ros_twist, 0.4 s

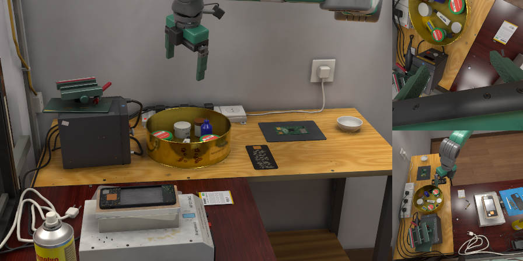R 469 84 1091, 3 -28 -96, -58 78 -24, 110. Base. Camera 568 1365 1515, -9 -90 -43, -100 10 0

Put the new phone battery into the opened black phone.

twist: {linear: {x: 0.000, y: -0.126, z: -0.059}, angular: {x: -1.31, y: 0.01, z: 0.84}}
gripper: {position: 0.110}
cmd_vel: {linear: {x: 0.000, y: 0.000}, angular: {z: 0.000}}
